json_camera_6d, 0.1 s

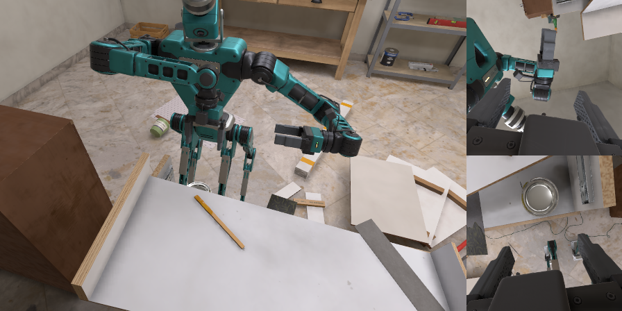R -93 -42 889, -10 87 48, -96 -20 17, 94. L 138 -66 839, -98 -16 9, -14 38 -91, 94. Camera 846, 3 -71 -70
{"right": {"position": [-0.093, -0.042, 0.889], "rotation": [-0.248, 0.447, -0.860, -0.964, -0.204, 0.172], "gripper": 0.094}, "left": {"position": [0.138, -0.066, 0.839], "rotation": [-0.113, 0.910, 0.400, -0.141, 0.383, -0.913], "gripper": 0.094}}

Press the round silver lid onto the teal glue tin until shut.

{"right": {"position": [-0.092, -0.046, 0.889], "rotation": [-0.249, 0.449, -0.858, -0.963, -0.207, 0.171], "gripper": 0.094}, "left": {"position": [0.138, -0.065, 0.839], "rotation": [-0.112, 0.910, 0.400, -0.141, 0.384, -0.913], "gripper": 0.094}}
